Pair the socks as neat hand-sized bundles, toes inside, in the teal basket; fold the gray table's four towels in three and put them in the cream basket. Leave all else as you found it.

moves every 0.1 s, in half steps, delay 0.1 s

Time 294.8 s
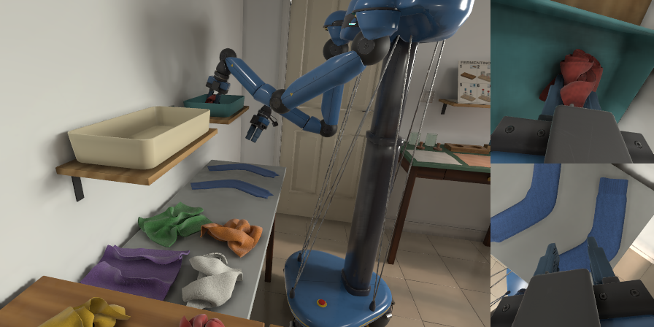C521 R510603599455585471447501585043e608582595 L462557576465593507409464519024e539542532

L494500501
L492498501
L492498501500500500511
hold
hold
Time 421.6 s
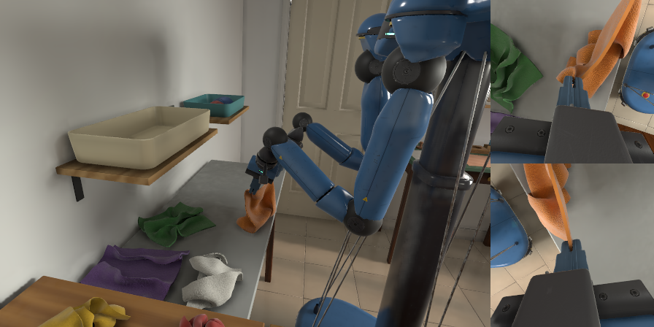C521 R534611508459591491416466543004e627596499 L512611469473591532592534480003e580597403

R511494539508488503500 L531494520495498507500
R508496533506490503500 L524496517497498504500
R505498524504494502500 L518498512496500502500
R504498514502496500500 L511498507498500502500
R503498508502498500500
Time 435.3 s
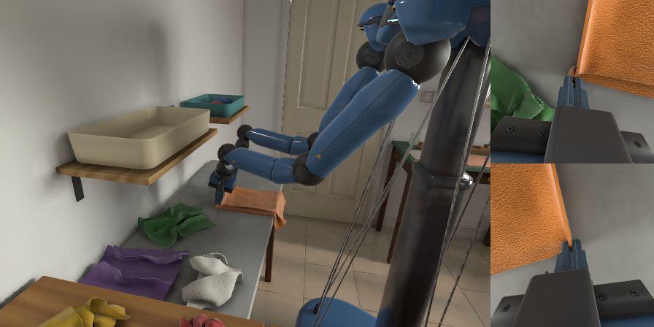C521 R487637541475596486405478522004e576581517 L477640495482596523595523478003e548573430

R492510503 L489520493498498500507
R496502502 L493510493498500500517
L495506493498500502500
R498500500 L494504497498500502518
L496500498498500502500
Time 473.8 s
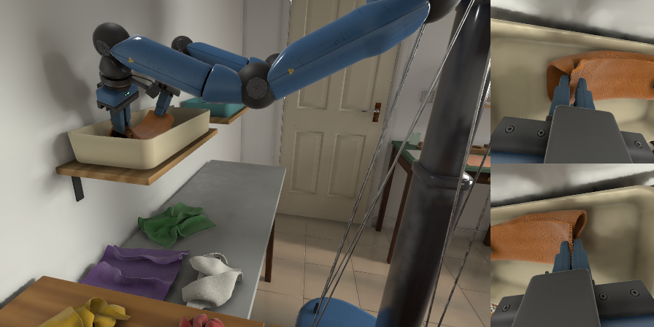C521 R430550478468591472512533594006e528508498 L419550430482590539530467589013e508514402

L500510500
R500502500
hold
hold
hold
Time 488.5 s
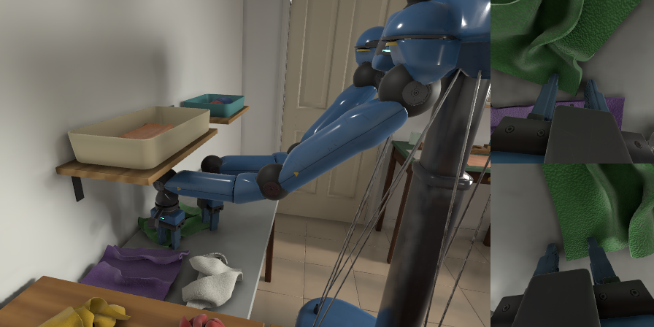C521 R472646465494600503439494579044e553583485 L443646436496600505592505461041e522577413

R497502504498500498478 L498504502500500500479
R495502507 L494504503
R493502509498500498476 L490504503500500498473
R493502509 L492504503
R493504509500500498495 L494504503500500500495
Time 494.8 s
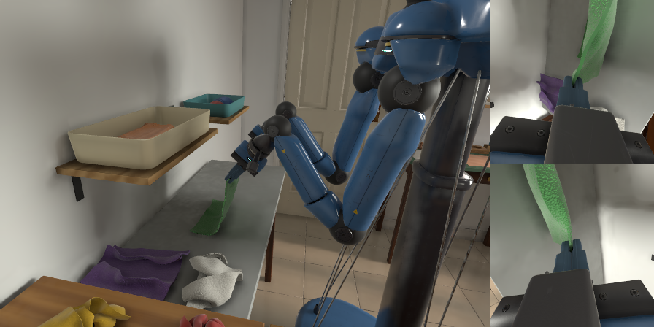C521 R503594498437578502424438518004e596605501 L492594448442578525576562483003e574605405

R542540495501500492500 L540540495495498493500
R540538495501500492500 L539540493495498493500
R538538495501502490500 L538538495497500490500
R537538493499500490500 L538538495499500488500
R539540493497500488500 L539540493499500488500
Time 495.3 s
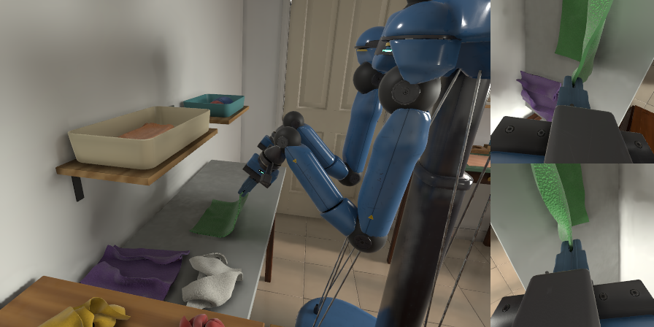C521 R515606497445583502418445519004e609607502 L504606446450584522582554482003e584607399

R542540495497500488500 L539540493497500488500
R542540495499500488500 L539538493497500488500
R539538493499500488500 L539538493499500488500
R537536493497500488500 L539538493499500490500
R535536494497498490500 L537538493497500490500
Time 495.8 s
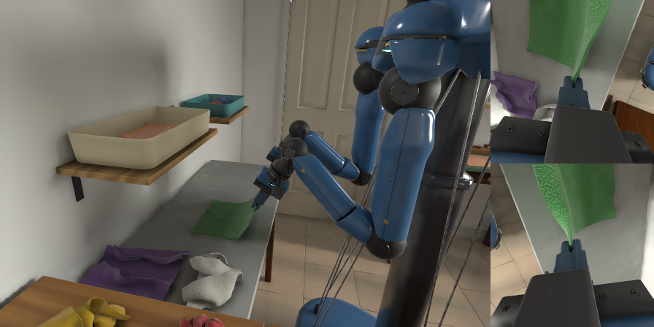C521 R525616495453588500414454520004e620606503 L514616445458588520587546481003e593606392

R537538493499500490500 L537536493497500488500
R539538491499500488500 L537536493499500488500
R537538491497500488500 L537538493499500490500
R534534494497500490500 L535536494497500490500
R530530494499500492500 L530530494497500492500
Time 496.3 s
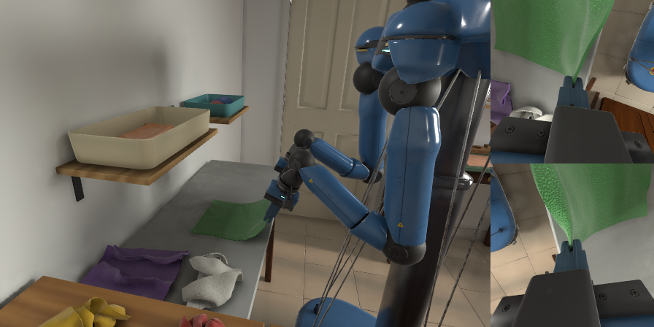C521 R536627493462592498409463521004e630605505 L525627443467593518591536479003e600605386

R522522495499500494500 L522522495499500494500
R516514498 L514514496500500496500
R508506499 L508506497500500496500
R502502500500500498500
hold
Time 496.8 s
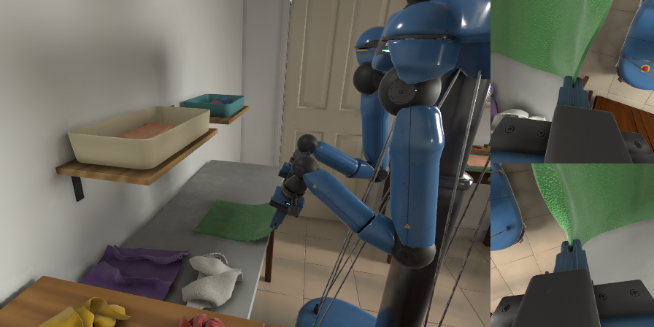C521 R539630492464593498409465521004e633604506 L527630442469594517592534479003e602605384

hold
R496496500 L494496503
R490492501 L488492503
R482488504500500498500 L480488504498500500500
R476484505502500498500 L473486507
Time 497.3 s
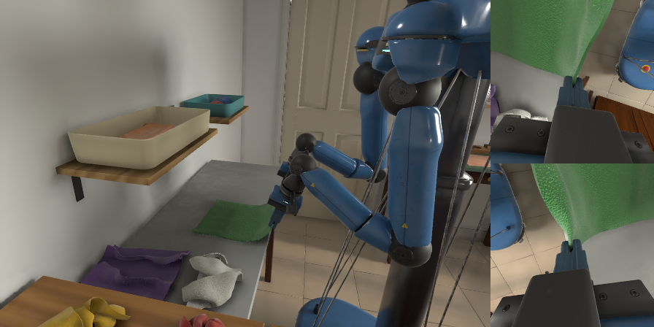C521 R536628493464593498409465521004e630605505 L525628443469594517592534479003e600605387

R472484505 L469484508496498498500
R469486508502502496500 L465484508496498498500
R469490508503502496500 L465490508496498498500
R471496508502500496500 L466496506498500496500
R471502508499500494500 L468502506497500494500
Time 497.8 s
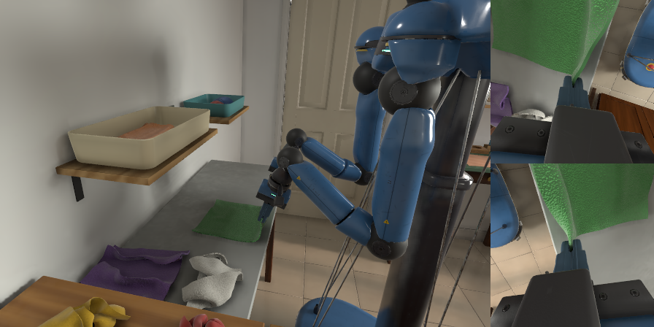C521 R527625495467595500408468521004e618606503 L515625445471595514593531479003e590607395

R469506508499500490500 L469506508497500492500
R467508508499500488500 L467508508497500490500
R465510506497500488500 L466510506497500488500
R466512506497500488500 L469514508498500486500
R471514508499500488500 L471514508498500486500
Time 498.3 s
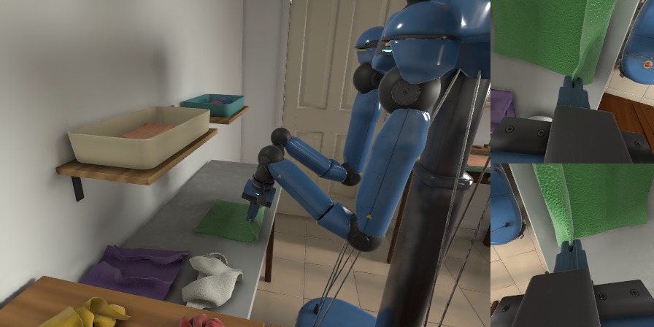C521 R519628497477597498405477521004e604606502 L506628447480597511595522478003e579606402

R473518507498500486500 L470516506497500488500
R473520507496500486500 L472520505496500486500
R474522505496500486500 L475524507496500486500
R476524505496500486500 L477524507496500486500
R478524505496500484500 L478522505496500484500
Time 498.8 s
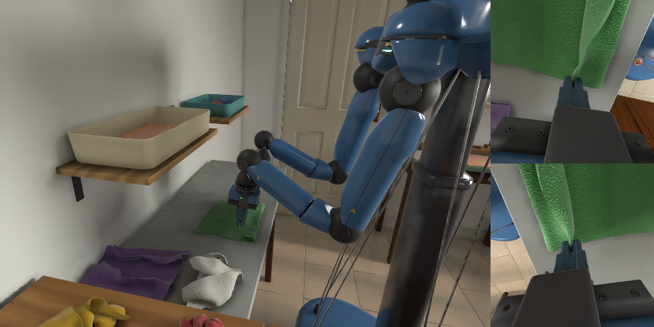C521 R511634499489599495403491522004e592605502 L499634449493599508597509478003e568604407

R482522504496500484500 L482520502498500484500
R486520504496500484500 L486522502496500484500
R488520503496500482500 L488520503496500484500
R490516501498500486500 L490516503496498486500
R494510501499500490500 L494510501499498490500
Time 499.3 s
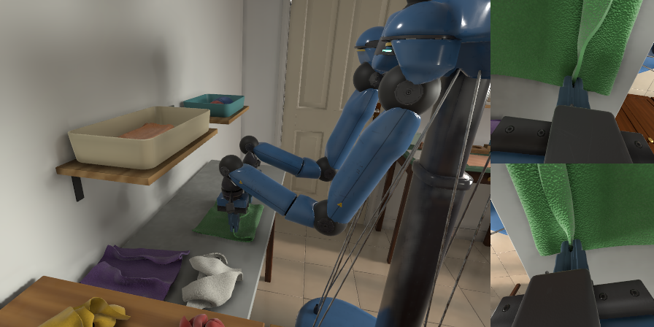C521 R507640500505600492403507522004e582602502 L495640450509600505597493478003e559601411

L498504500499500494500
hold
hold
R500500500
hold
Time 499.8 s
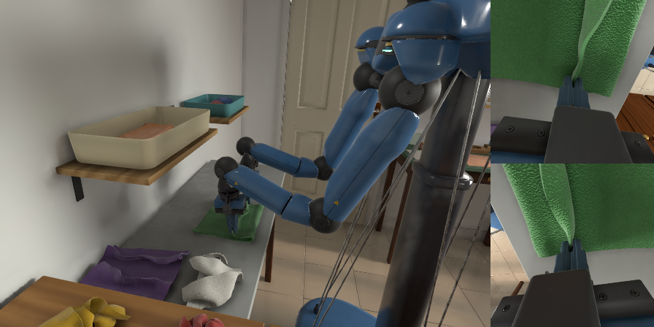C521 R507640500506599492403508522004e581602503 L495640450510599505597491478003e558601412

R500500500
hold
L500500500
R498500500 L496502498
R496502498500500500500 L490502499
R496502498500500502500 L488502499
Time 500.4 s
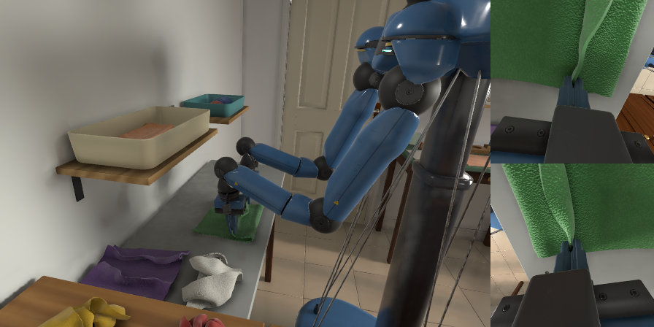C521 R507641500506599492403508522004e581602503 L494641449510599504597491478003e557600412

R496502498 L490502499
L494502499
hold
hold
R500500500500500500510 L502500500500500500510
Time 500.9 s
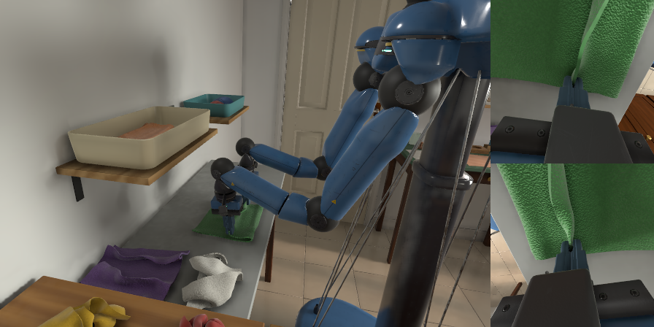C521 R506641499505600492403506522004e581602502 L492641449510599505597491478003e556600412

R500500500500500500505 L500500500500500502506
R498500500500500500511 L498498500500500502512
R498500500500500502500
R496500500500500504508 L498500500500500502509
R494500503 L496500500500500504500
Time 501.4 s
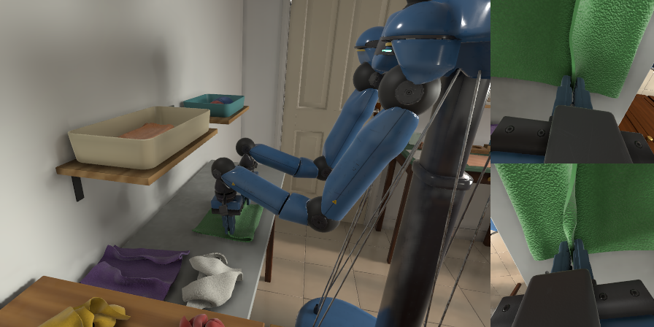C521 R505641499503600492403505522008e581602502 L491641450508600505597493478011e556600412

R492500503502500504518 L494500503500500504515
R486500504 L488500503500500504500
R480500504500500504503 L482500504503500506504
R473498507501500506500 L475500507503500508500
R467498510501500506507 L467498510501500508507
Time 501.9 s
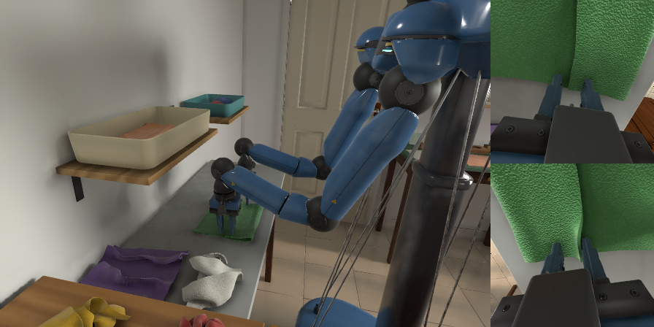C521 R501641501499600493402501522029e579601503 L487642451503600506598498478030e555600412

R457498513503500506500 L459496513501500508500
R452498516503500508507 L451496514501500510507
R450496518503500510500 L447496514499500510500
R450496518505500507500 L450496516499500508500
R454498518502500502500 L454498516498500502500
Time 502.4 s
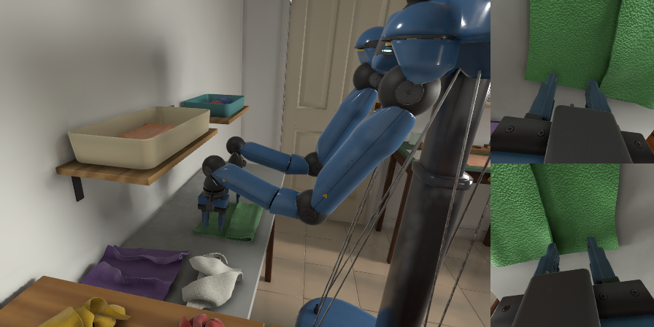C521 R486641506493600497403494522043e570597504 L473641455495600506597506478044e548595416

R458502515499500494500 L457502513499500494500
R459506513499502492500 L461506511499500492500
R463506513499502492500 L465508510499500492500
R475504509499500494500 L473506507499500494500
R482502504498498496500 L483502506500500496500
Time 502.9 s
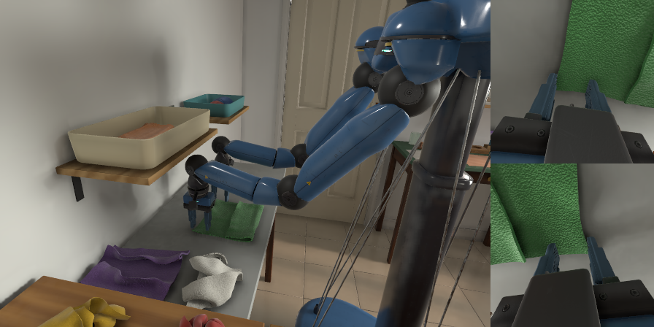C521 R477642509500600495403501522043e557589506 L464642458502600505598499478044e535586421

R492502501 L494500503
hold
hold
hold
R500506500502502498500 L498506500498500498500
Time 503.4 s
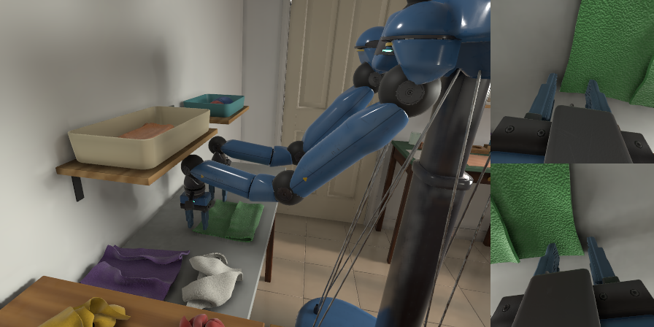C521 R476642509500600494402501522043e556588506 L463643458503600505598498478044e534585422

R498512500502500496500 L498514500496500497500
R496514500502500496500 L498514502
R498514502502500496500 L498512502498500496500
R500508500 L500508500
hold
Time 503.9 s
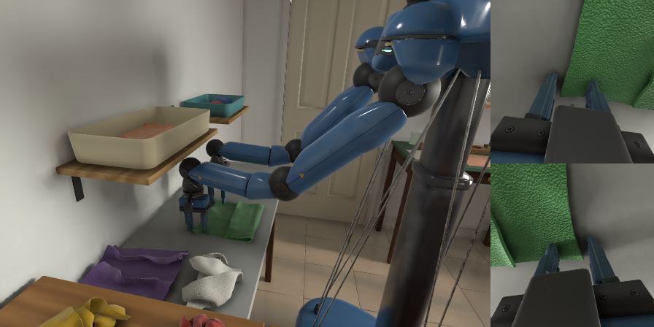C521 R476645509504600496403505522044e553586506 L463646458506600502597494478045e531582423

hold
hold
R502502500500500500489 L502504500500500502489
R506502499500500500478 L504504498500500502478
R510504499 L508504497
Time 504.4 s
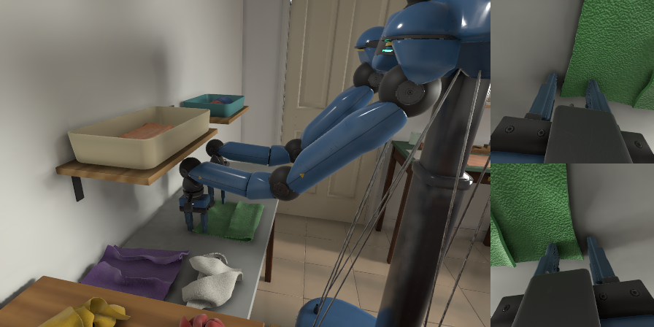C521 R476646509504600496403505522035e554586506 L463646458506600502597495478039e532583423

R512502497500500502469 L512504497500500500467
R512502497 L512504499500500502500
R512506499500500502493 L510504499500500502491
R508504499500500500494 L510506497500500502494
R508504497500500500500 L508506497
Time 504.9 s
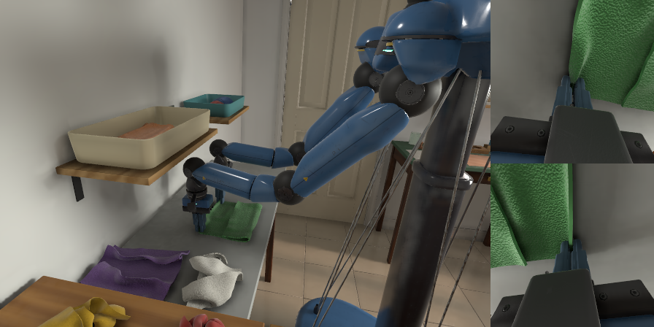C521 R479645509502600496403503522004e557589506 L465645458504600502598497478006e535586422

hold
R504504500
hold
L504506500500500500490
hold
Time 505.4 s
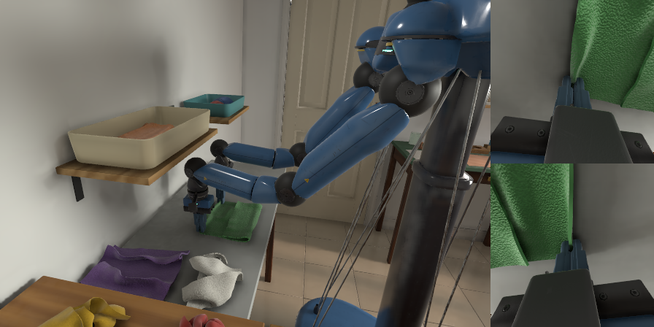C521 R479645508502600496402503522004e558589505 L466645458504600502598497478005e535586422

hold
R502502500501500506500 L502502498505500505500
R502496500500500514500 L502498498507500511500
R502490500500500520500 L502490498508500517500
R504484500501500522500 L504484498509500521500
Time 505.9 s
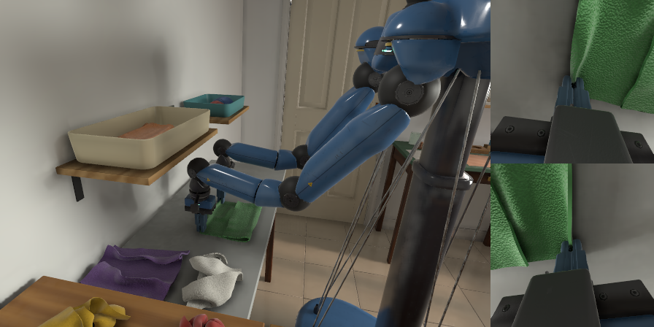C521 R479644508493600497403494522004e563593505 L466644457496600506597505478005e540591419

R506478497501498522500 L506478497511500523500
R508474497501498524500 L506476497511500523500
R510474497501500524500 L510474497509500523500
R512472497503500524500 L516472496505502524500
R517470494505500524500 L519470494505500524500
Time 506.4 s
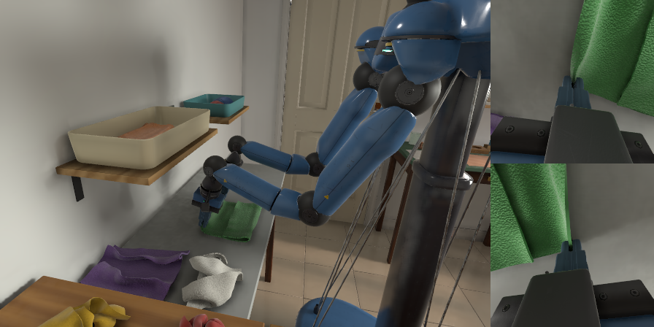C521 R481637508471596498406472521003e576600504 L468637457475596514594528479005e553599414

R521470493505500524500 L523468491505500522500
R523474493505500522500 L527472491505500522500
R525480491504500518500 L529480492504500520500
R527484491504500516500 L531486492504500518500
R529488492504500516500 L533488490504500516500
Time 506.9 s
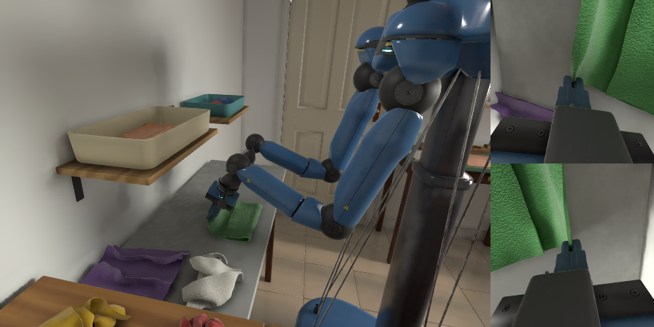C521 R489630505452588502414452519003e591605502 L477630454456588519586547481005e568604407

R531492492504500516500 L535492490504500516500
R531494490504500516500 L535494490504500516500
R531498490504500514500 L535500490504500516500
R531504490504500514500 L533506490504500516500
R531512492504500514500 L533512492504500514500
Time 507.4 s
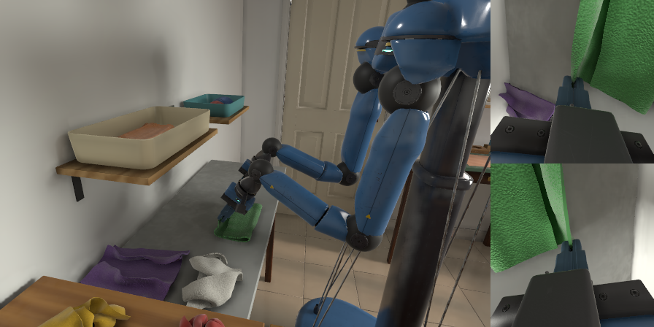C521 R497630503441581505421441517003e607607502 L486630451445581521579558482005e583607399

R531516490502500514500 L533514490502500514500
R529516492501500512500 L531516492501500512500
R527516493501500510500 L529518492503500510500
R525520493503500510500 L527518493503500510500
R524522495503500508500 L528520495501500510500
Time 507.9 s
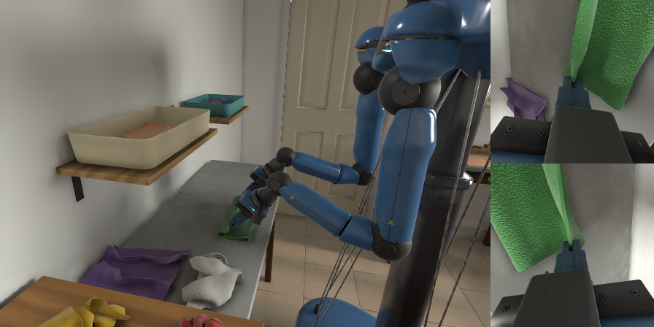C521 R505635501432573507428432516003e622606503 L495635449437574523572567484005e596606391

R524522495501500506500 L526522495501500508500
R522520495501500506500 L522520495503500506500
R516516496500500504500 L516516496502500504500
R510512499500500504500 L512510497500500504500
R506506499
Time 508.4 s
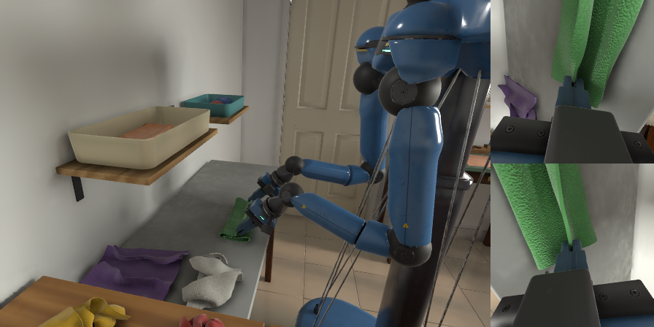C521 R510639500429570507431429516003e630605504 L500639448434571524569570485005e602605385

L502502500
hold
hold
R500498500500500500504 L500498500500500500510
L500498500500500500503
R500498500500500500507 L500498500500500502506
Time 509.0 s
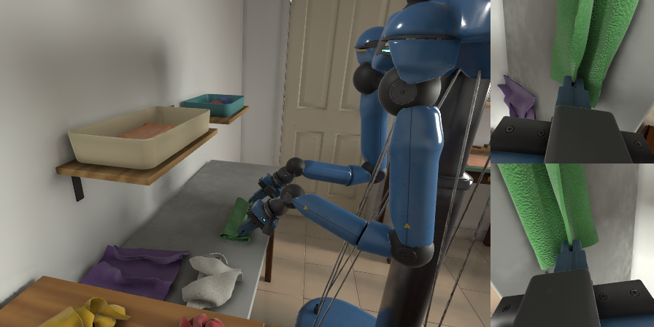C521 R510639500429570507431429516003e631605504 L500640448434571524570570484005e602605385

L500498500
R502498500500500500505 L502496498500500500508
R504496500 L502496498
R504494500500500500505 L504496500500500500506
R502494498 L504494500
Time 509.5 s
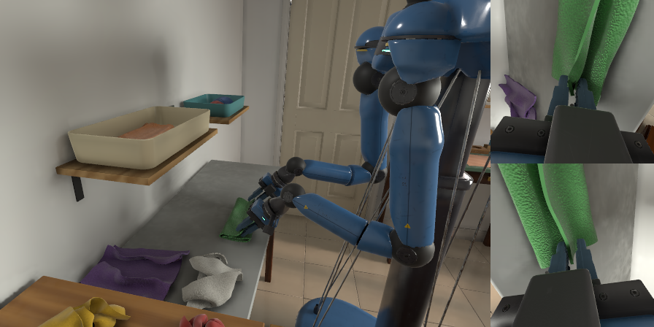C521 R510639500429570507431429516020e631604504 L500639448433571524569570484020e602605385

R504494498 L504494500
R506492499 L506492499
R510488499500500498504 L510488497500500500504
R514484496 L514484496500500498500
R518480496500500496500 L518482496500500496500
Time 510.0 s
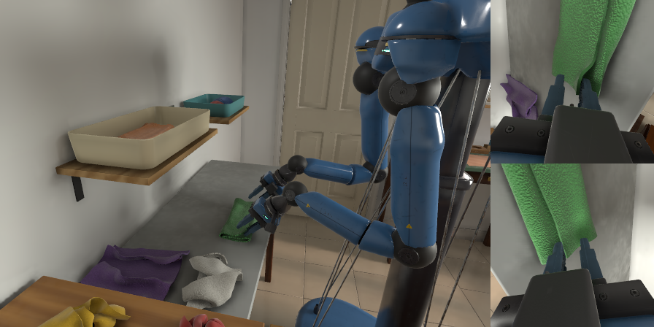C521 R512636499430571507431429516024e633604505 L502636447433571524569570484025e603604384

R518480496500500496500 L518480496500500496500
R516482496500500496504 L516482496500500496504
R512486497500500496500 L512484499500500496500
R508490497498500496500 L508488499499500494500
R504492500496504497500 L504492500501496494500
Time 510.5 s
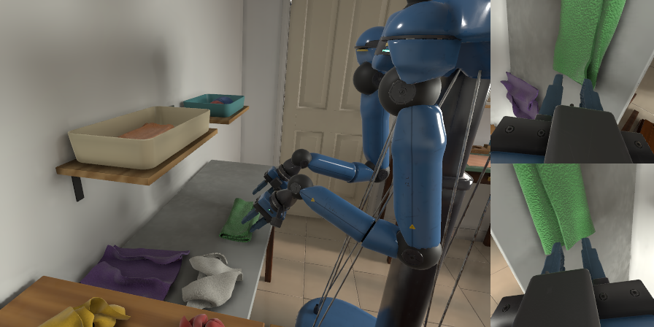C521 R517631498432573506428432516028e634604505 L507631446437574523573567484029e604604383

R500494502494508497503 L500496500503492496503
R498496502492510497500 L498496500505490495500
R498496502489512495500 L496496498509488493500
R496496502487514495500 L494496499511486491500
R496498500485518496504 L494496501511484489504
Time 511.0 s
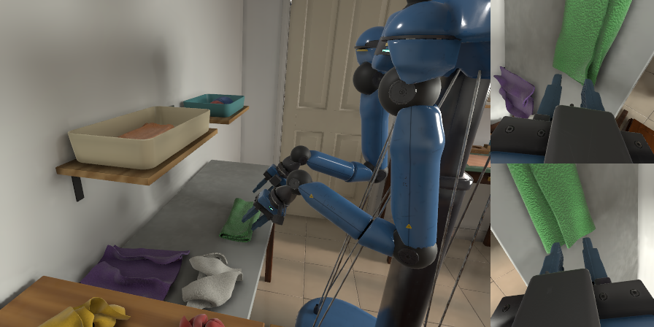C521 R516630498435576507428436528031e631605504 L506630446439576522577564495032e602605385

R496498500483520496500 L494498501513480488500
R496498502483520494500 L494498499513480488500
R495498505481520494500 L494498499514480486500
R494498503481522494503 L494498501514478486503
R496500502481522494500 L494498501514476486500
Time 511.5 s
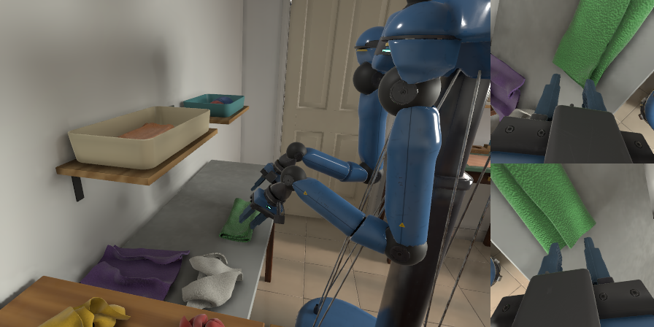C521 R515630499440580506433446551038e626606503 L504630446444580521583553517039e598606389

R494500503481522494500 L494500501514478486500
R494500503481522492500 L492500501514478486500
R494498501481522494504 L492500501514478486504
R494498503481522494500 L494500499512478486500
R496500502483520492500 L494500499512480486500
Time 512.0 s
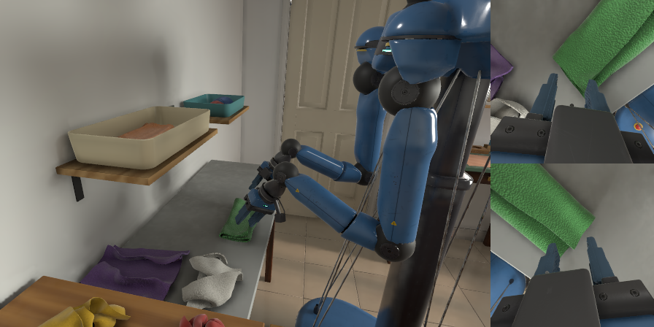C521 R514630500446584503444461573042e620606502 L502630446451584521583538542043e594606392

R496502502485520492500 L494500501512480484500
R496504502485524490500 L494502501510478483500
R494502503482526486500 L494502501508476481500
R494502503482526486504 L494504499510474481504
R494504503482526486500 L492504501510472479500
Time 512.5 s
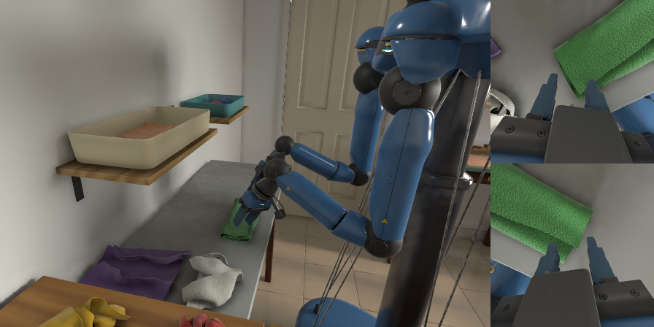C521 R512630500455589500459480589042e612607502 L501630446460589520576520562043e587607397

R494506503480526484505 L492506501510472479505
R493506505480528484500 L492506501511472478500
R492504503482528484500 L492504501511472478500
R494504501482528484500 L492504501510472479500
R494504501482528486503 L494506501510472479503
